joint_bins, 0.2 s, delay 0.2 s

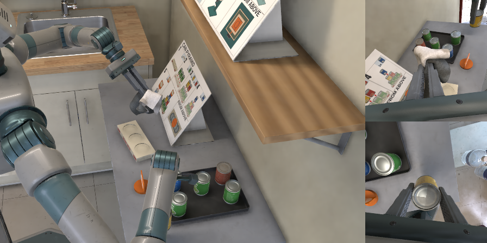R joints 26 68 -29 135 -104 103 90, 400 -383 117, 0 2 -100, -60 -80 -1, 58. L joints 63 43 -56 133 -113 65 8, 541 31 288, 36 -69 -63, -93 -34 -17, 10. Torso joints 777. Base. Camera 6 -1086 1225, 40 64 -65, 87 -49 6

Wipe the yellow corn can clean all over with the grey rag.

154 114 111 111 142 120 164 95 128 128 128 128 128 128 128 12 128 128 128 128
